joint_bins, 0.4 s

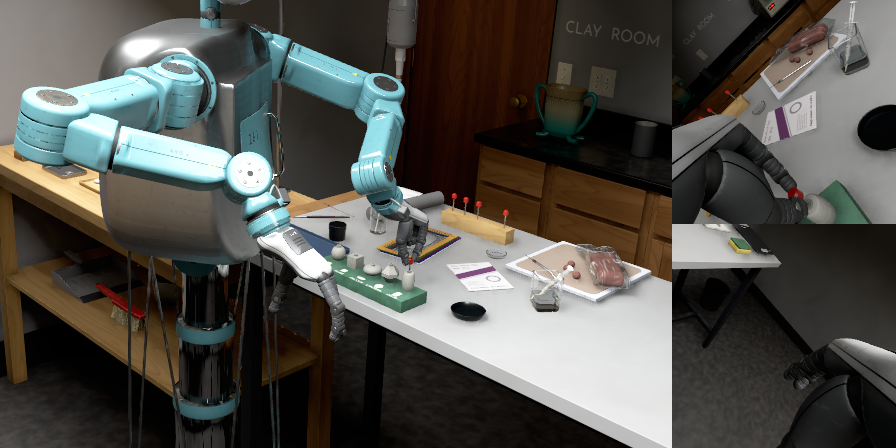R joints 77 108 -92 127 53 -52 58, 323 -504 222, 0 1 -100, 91 -42 0, 96, tips 15 -12 123, 21 106 124, 4 106 125. L joints 75 8 -106 92 50 -104 145, 420 67 100, 3 0 -100, -57 -82 -2, 2, tips 15 -35 124, 16 -59 125, 7 -44 72. Torso joints 570. Base. Camera 571 -1697 829, -16 92 -35, 98 19 4

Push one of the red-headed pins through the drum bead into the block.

128 128 128 128 128 128 128 255 128 128 128 128 128 128 128 128 128 125 125 126 122 126 130 126 0 128 128 128 128 128 128 128 128 128 128 128 128 128
